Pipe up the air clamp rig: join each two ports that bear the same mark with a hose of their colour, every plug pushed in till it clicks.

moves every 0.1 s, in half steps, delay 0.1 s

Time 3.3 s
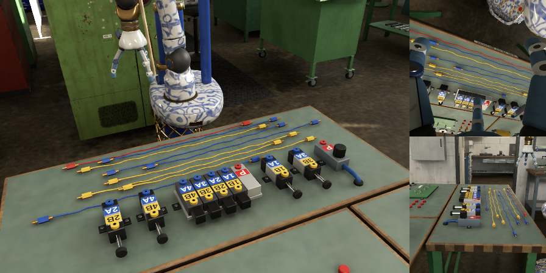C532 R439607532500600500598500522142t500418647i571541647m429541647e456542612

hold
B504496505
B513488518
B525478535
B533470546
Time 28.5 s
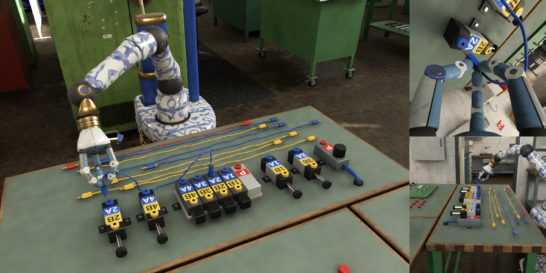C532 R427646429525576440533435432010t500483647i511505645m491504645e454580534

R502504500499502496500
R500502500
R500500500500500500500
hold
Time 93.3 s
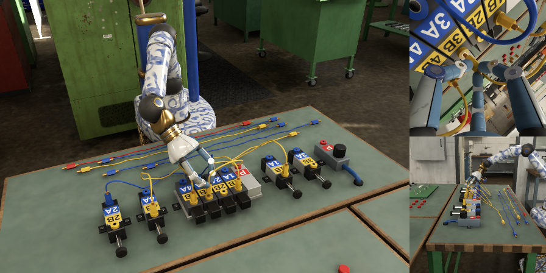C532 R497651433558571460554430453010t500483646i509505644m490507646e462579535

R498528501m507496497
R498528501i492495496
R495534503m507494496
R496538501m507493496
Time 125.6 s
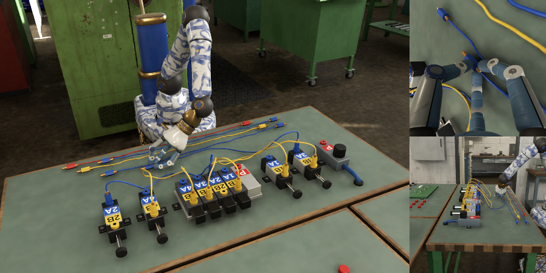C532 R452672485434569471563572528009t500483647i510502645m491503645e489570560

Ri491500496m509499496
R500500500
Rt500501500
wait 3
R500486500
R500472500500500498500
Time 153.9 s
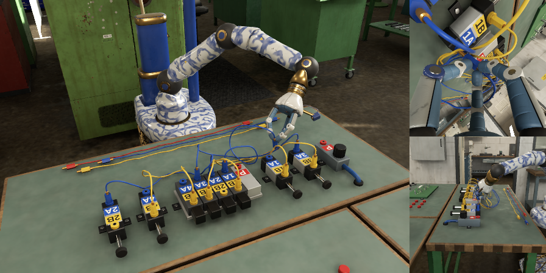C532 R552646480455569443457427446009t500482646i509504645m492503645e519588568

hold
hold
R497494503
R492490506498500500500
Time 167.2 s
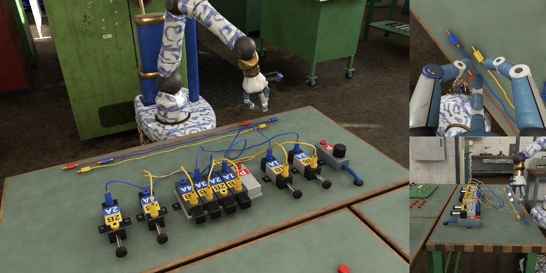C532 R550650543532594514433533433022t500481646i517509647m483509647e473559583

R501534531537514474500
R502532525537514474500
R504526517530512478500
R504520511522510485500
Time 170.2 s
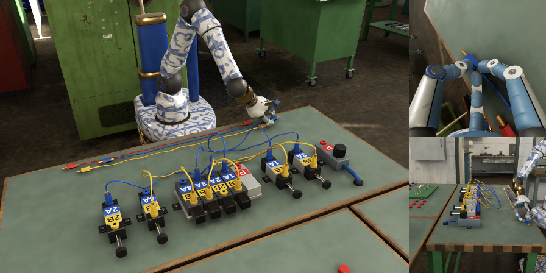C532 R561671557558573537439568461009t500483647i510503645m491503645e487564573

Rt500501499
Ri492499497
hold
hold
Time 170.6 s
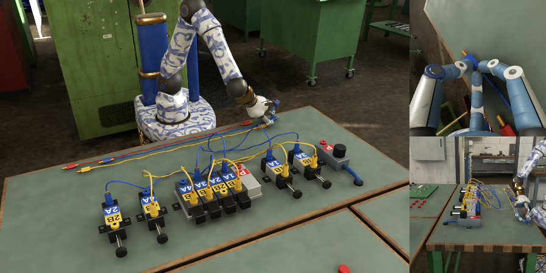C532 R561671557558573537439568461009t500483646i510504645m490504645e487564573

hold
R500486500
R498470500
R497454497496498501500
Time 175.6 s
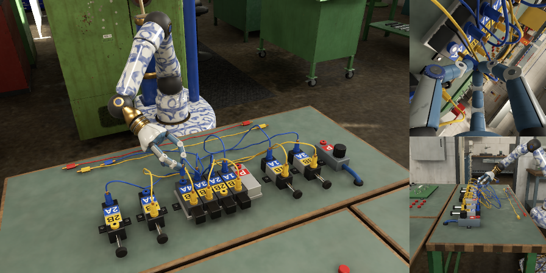C532 R477647450571551452539414466008t500483646i509504645m491505645e457571545

R500500500499498498500
hold
hold
R499502504
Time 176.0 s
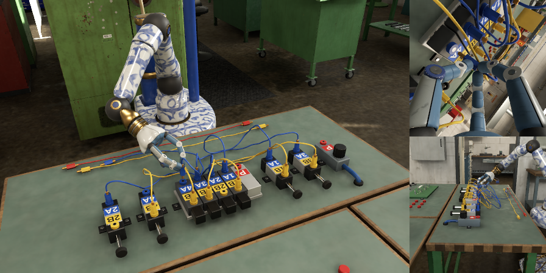C532 R477647450573550453538413468008t500483646i509504645m491505645e456572544

R498506508502500500500
R499508504
R500510498
R501510494
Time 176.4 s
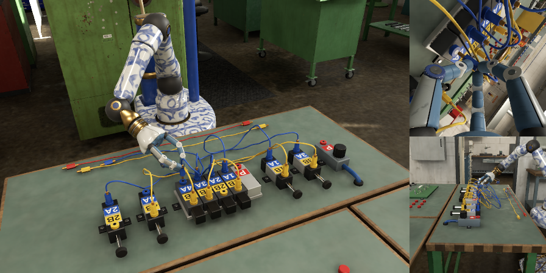C532 R477648451573550454538414467008t500483646i509504645m491505645e456572544

R501508494
R501508496
R500508500
Rt500499502
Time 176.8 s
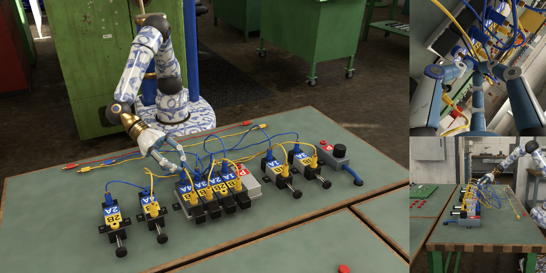C532 R477650450573550454538414467008t500483646i509504645m491505645e456573542

hold
hold
Ri493497496
R502502499t500498501
R500504498t500498500
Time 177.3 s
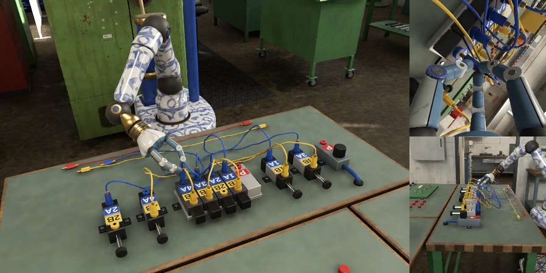C532 R477650450573550454538414467009t500483647i509505646m492506646e456573542

R500508500
R498510500503500503500t500500499
R498510501506500510500
R500506500510500517500
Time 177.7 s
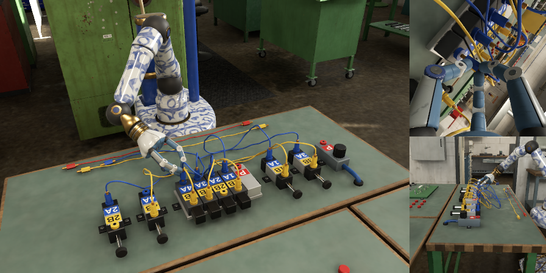C532 R477651450573551454539414466011t500482647i509506646m492507646e456573542

R502504499515500524500i493494495m506494496
R503504497518502529500i492493495
R500504498518502527500
R499508498512502517500
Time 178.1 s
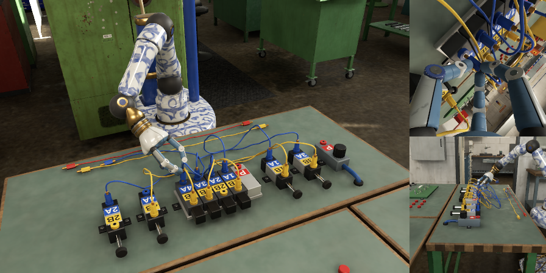C532 R477652450564565459551424459012t500483646i510508646m492509646e460572544

R499510498504500507500
hold
hold
R502504499
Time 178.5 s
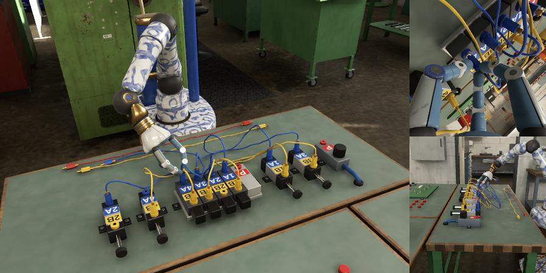C532 R477652450559571462556430455011t500483646i510506646m491507646e462572544

R502500499
R502500499
hold
hold
R497510503
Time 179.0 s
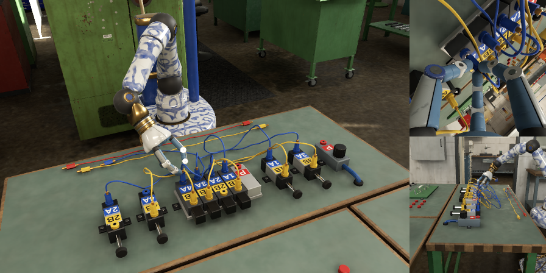C532 R477652450559572463556430455010t500483646i509504645m490505645e462572544

R494520507
R492528506
R495534503
R496538501
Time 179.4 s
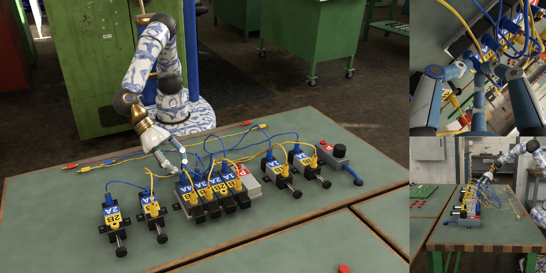C532 R476653451559571462556430456013t500483646i510509646m491510646e462572544

R498542501
R498534501
Ri493489496
R505518497i493488496m506489497
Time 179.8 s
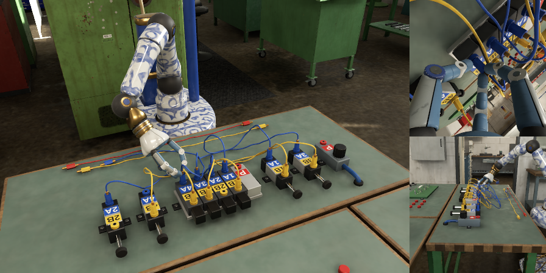C532 R475656452560570461555429456020t500483646i510515647m491516646e461572543

R507508496
R510498492
R512492493
R507492496i493494496
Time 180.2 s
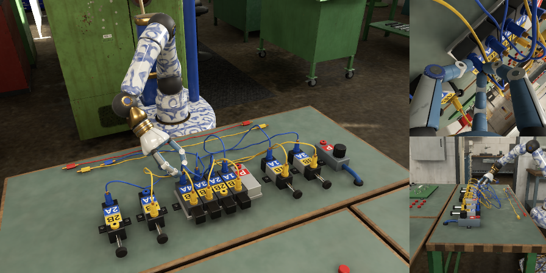C532 R476655451560571462555430456015t500483646i510510646m491511646e461572543

R505492497i493497497
R502494499
Ri494499498m506498498
Ri494499498
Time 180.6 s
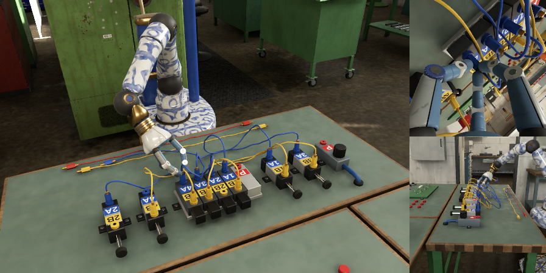C532 R477653450559572463556431455010t500483646i510504645m491505646e462572544

Ri494498497m505497497
Rt500499501i506506501m493505501
Rt500498501i508508501m491507501
R500498502i509509501m490508501
R495496503t500499500i504504501m496503501
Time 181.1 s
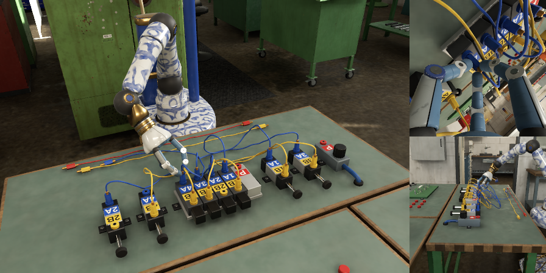C532 R477653450559572463556431455017t500482647i513507646m487507646e462572544

R493492504i501500500
R488486507i499499500m501499500e504496507
R483478512
R478472515501500504500i499499500
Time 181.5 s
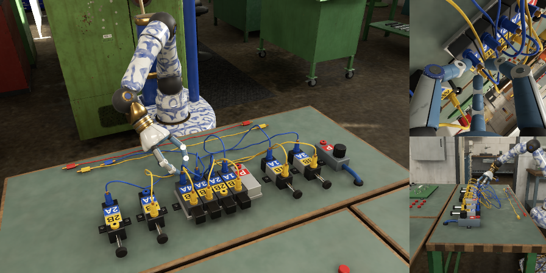C532 R475651451559572463556431455024t500481647i517511647m482511647e462571545

R474470516500496508500m501499500
R478476515502490517500
R480486516504486528500
R479490520504482536500
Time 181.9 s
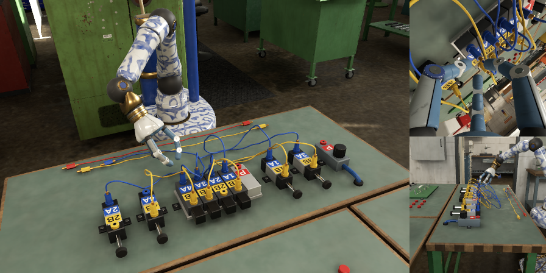C532 R471646455555576465562435457022t500481647i517510646m483510647e462569549

R473494529503480540500
R465498535503480542500
R462502540505480542500
R457504543505478540500
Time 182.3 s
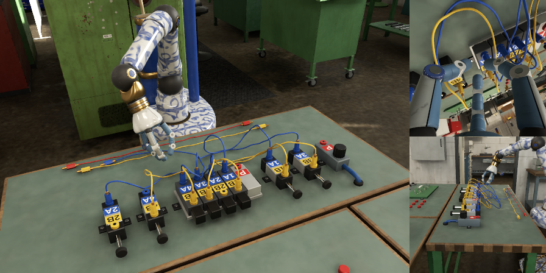C532 R464645461537589473583456466022t500481647i516510646m484509647e464567553

R454508547505478540500
R451512552505480542500
R450512554505480542500
R448514556505480542500
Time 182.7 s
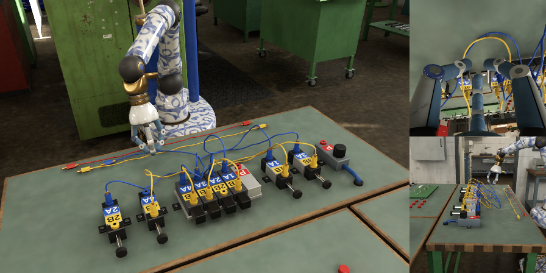C532 R454647471513597479596483479022t500481647i516510646m484509647e465564560

R448518556505478542500
R448520556505478542500
R449522554505480542500
R451522552505480542500
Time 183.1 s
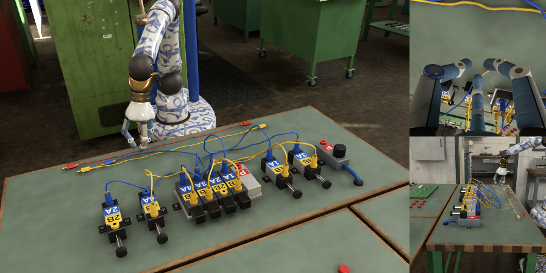C532 R442650483486597481599513495022t500481647i516510646m484509647e464560570

R454524549505480542500
R457524543505480542500
R462524540505480542500
R467524535505478542500
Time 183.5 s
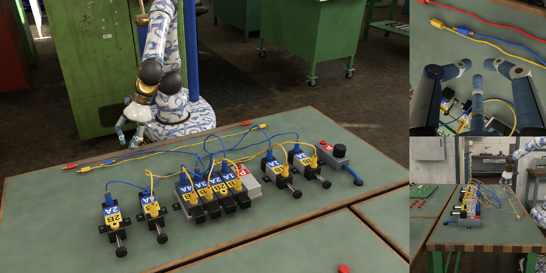C532 R431654493461590480590542510022t500481647i516510646m484509647e462559577

R471524528505480540500
R479520518504482536500
R487516511503486530500e528504486
R492512506501490521500
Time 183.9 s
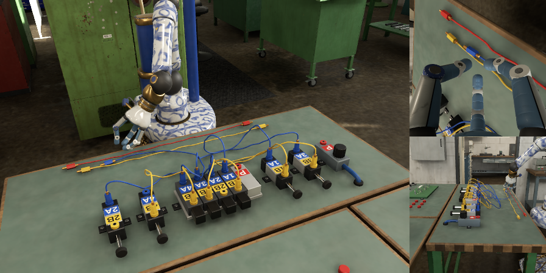C532 R424659499440576475572565523022t500481647i516510646m484509647e463559577

R495510503501494513500
R498506501
hold
hold
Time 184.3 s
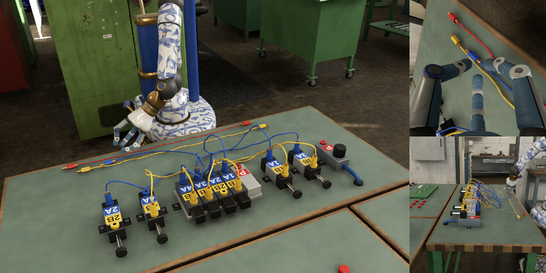C532 R422661499434570472564572527022t500481647i516510646m484509647e467559575

hold
R485510486500494500500
R469520472500488500500
R468532472500488500500
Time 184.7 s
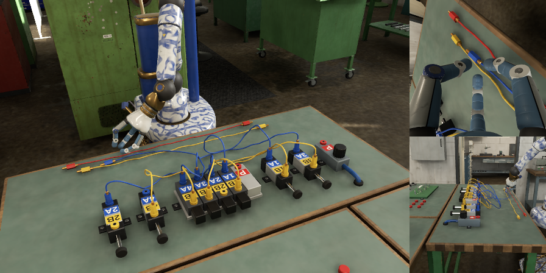C532 R421661498434570471564572528022t500481647i516510646m484509647e468560574

R476536480500490500500
R485534486500492500500
R490526491
R493518496
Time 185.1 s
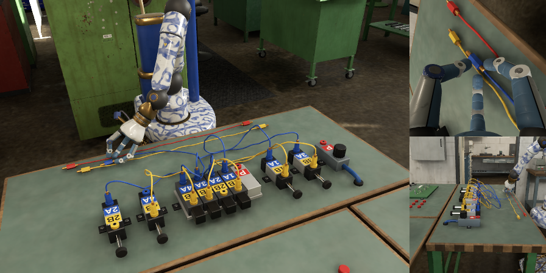C532 R416669493437570466561572533022t500481647i516510646m484509647e474563565

R494514499
Rm499504501
Rm498506502
Ri501504502m498508503
Ri501505502m498509503
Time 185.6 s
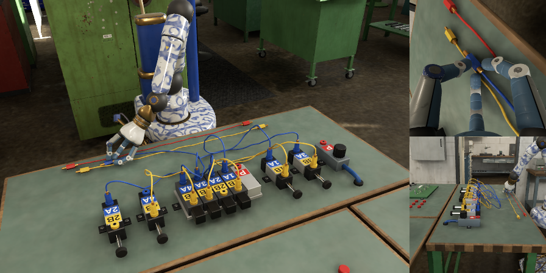C532 R415671493437570466561572533019t500481647i516506645m485504645e476565562

Rt500502500i499502501m511498500
Ri487495497m515496495
Ri484494494m516495494
Ri487496494m512496493
Rm519496488
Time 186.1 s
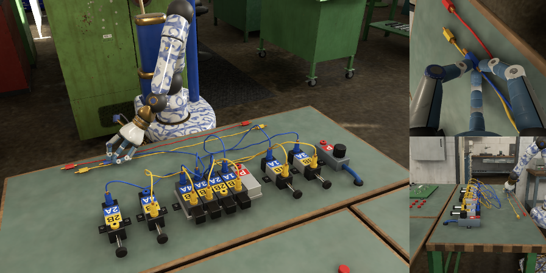C532 R415671493437570466561572533009t500482647i511503645m492501644e476565562

Rt500501499
Rm518498489
Rt500502499i487498494m515499491
hold
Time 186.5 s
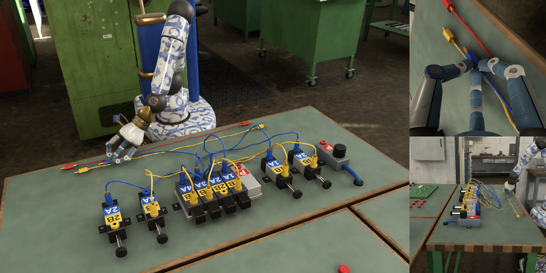C532 R415672493437570466561572533007t500482646i512502645m495499642e476565561

Rt500502499
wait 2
R500488498
R500474498499502498500
R501468496498506489500
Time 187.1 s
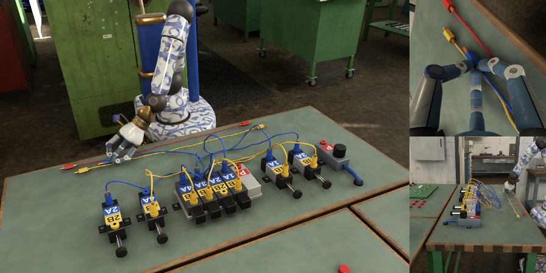C532 R415671493437570466561572533007t500483646i512503645m495499642e476565562

R504466493498512481500
R508460481497516470500
R515452473496520462500
R521448464497520460500
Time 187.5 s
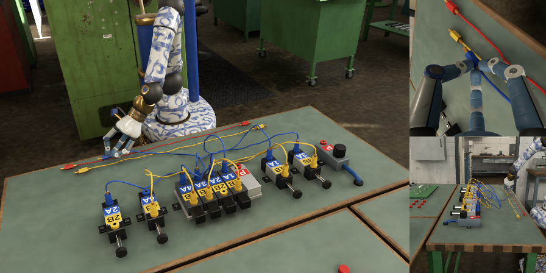C532 R416663491444577470572563527007t500484646i512503645m495499642e467561569

R528448457497520458500
R532448450497522458500
R535448445495522458500
R541450440495520458500
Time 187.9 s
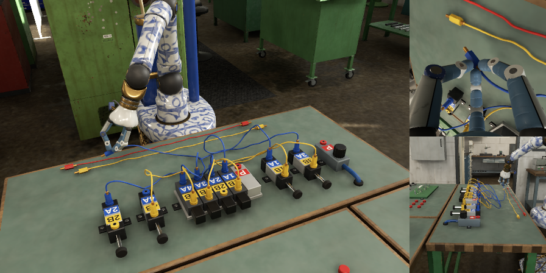C532 R422653482465590475591539513007t500484646i512503645m495500642e462560569

R543452438495520458500
R544456436495522458500
R544462434495522458500
R544466434495522458500
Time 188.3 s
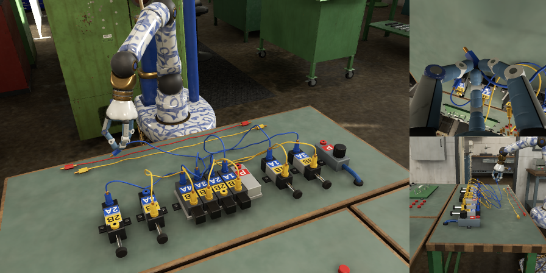C532 R432642469490596476599510497007t500484646i512503645m495500642e461563561

R544472436495522458500
R541480438497522458500
R539488439497522458500
R535498445495522458500
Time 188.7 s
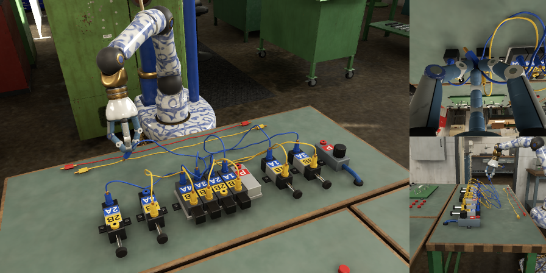C532 R442636455515595473596480482007t500484646i512503645m495500642e458569549

R532506450495524458500
R528516457495524458500
R525526463495522458500
R517534473497520460500
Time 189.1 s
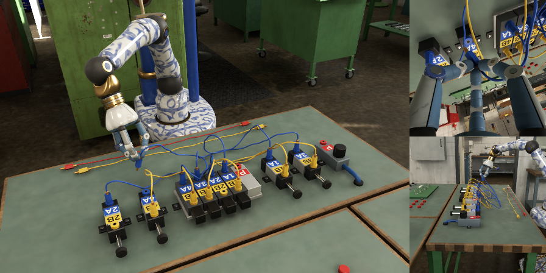C532 R450636444538586467582452468007t500484646i512503645m495499642e454574542

R510540482497518467500
R506538491499514477500
R503530497499510485500e497506493
R502524499500504492500
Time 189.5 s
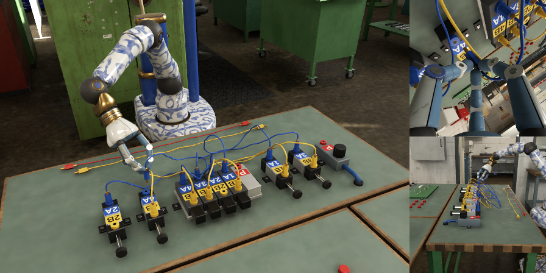C532 R454642439552575459564434460007t500484646i512503645m495499642e450576539

R502520499
R500510500
hold
hold
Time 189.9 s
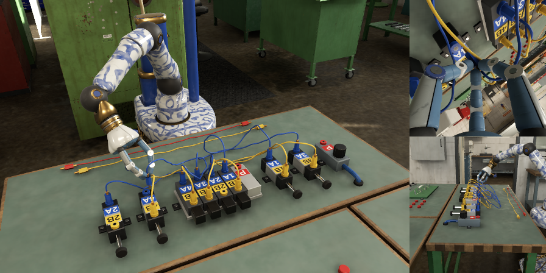C532 R454646439554573458560432459007t500484646i512503645m495499642e450577538

hold
R500500500
hold
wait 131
R489500502507502506500
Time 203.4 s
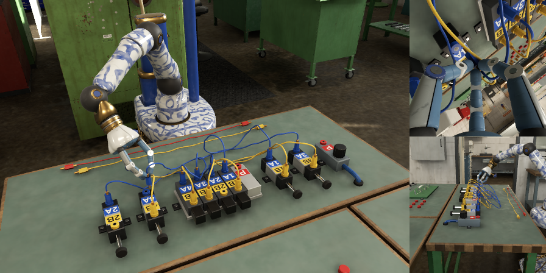C532 R454646439554573459561432459006t500484646i512503645m495499642e450577538

R482500500514502511500
R486504497510500509500
R495508495
R499508496
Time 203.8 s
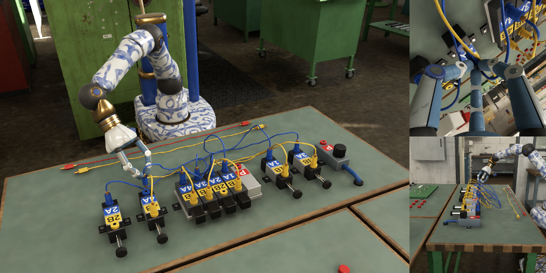C532 R452647439550578463564438455006t500484646i512503645m495499642e450579536

R501508494
R501510496
R500508500
hold
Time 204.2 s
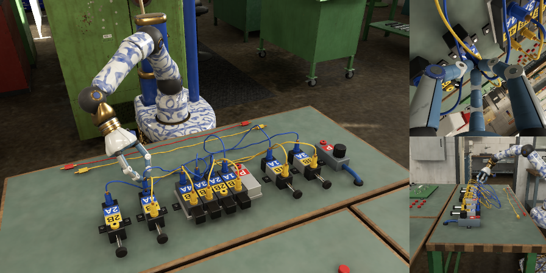C532 R452649438550578463564438455006t500484646i512503645m495500642e450580534

hold
Rt500498502
R500504500t500497503
Rt500497503
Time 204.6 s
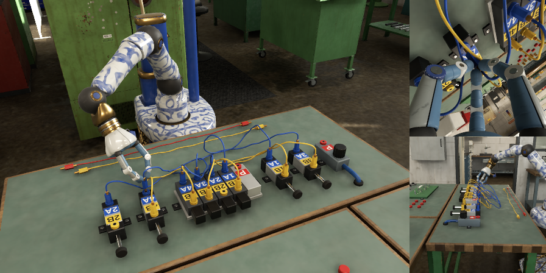C532 R451649438550578463564438455006t500484646i512503645m495500642e450580535

R502500500502500500500t500498501
R502496499t500500499
R503496497t500501499
R501498496
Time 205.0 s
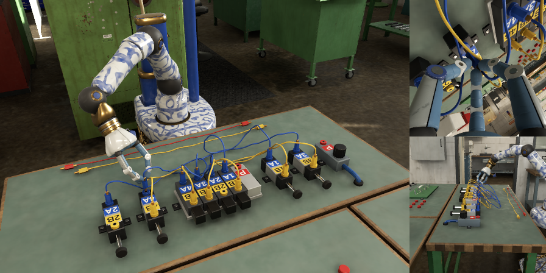C532 R452648438550579463564438454008t500481648i512503645m495500642e450580534

R500502498
R500504500
R500506500
R500506500
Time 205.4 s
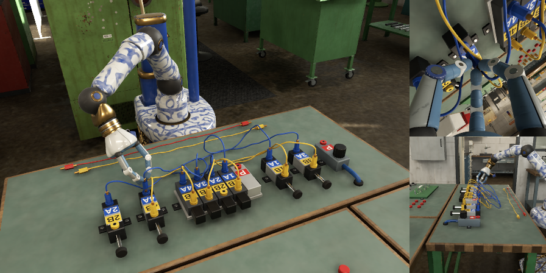C532 R452649438550579463564438454008t500481648i512503645m495500642e450580534

R500506500
hold
hold
R500508502
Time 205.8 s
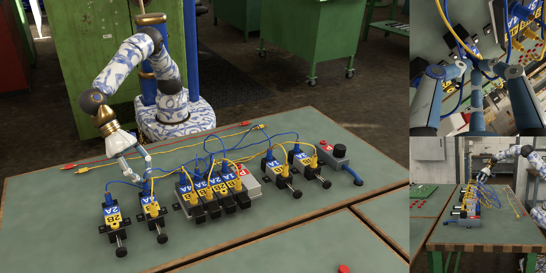C532 R452649437550578463564438454008t500482648i512503645m495500642e450580534

R500512502
R500514502
R500516500
R500518500t500501499
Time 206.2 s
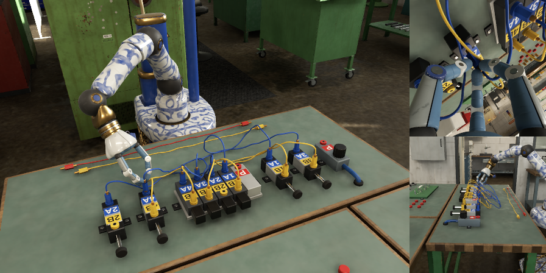C532 R451650438550578463564438455008t500482648i512505646m495502643e450580534

R502520500m512496492
R502512500
R504506499
R505504497i487494493
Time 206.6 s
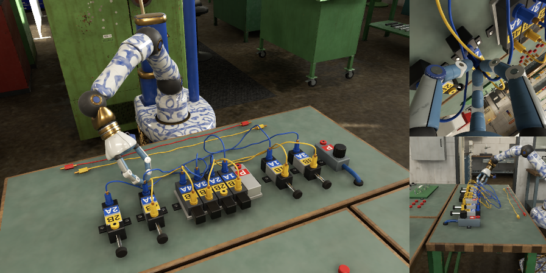C532 R451651438550578463564438455008t500483647i512505646m494503642e450581534

hold
hold
hold
R500514502
R499524506
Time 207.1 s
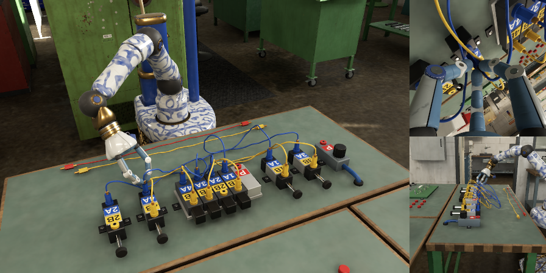C532 R451651438550578463564438454008t500483647i512504645m494501642e450581534

R499532506
R500538502m510496495
R500544502
R500550500i490492495
